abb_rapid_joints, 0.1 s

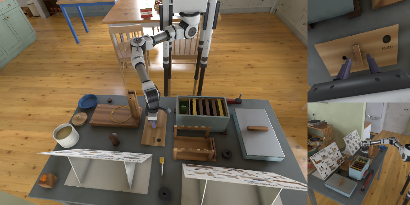R joints 61 90 -103 87 -90 77 -65, 778 -177 43, 1 0 -100, 100 1 1, 45. Torso joints 674. Base. Camera 1344 -46 848, -66 -14 -74, -13 99 -8
MoveAbsJ [60.9,89.8,-102.8,86.7,-89.7,77.0,-64.9], vmax, fine, tool0;
g_MoveTo 45.2;
Set_torso [674.1];
Set_base [0.0,0.0,0.0];

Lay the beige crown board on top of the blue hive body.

MoveAbsJ [60.5,88.3,-104.2,85.9,-91.0,75.4,-64.9], vmax, fine, tool0;
Set_base [0.1,-0.2,0.0];
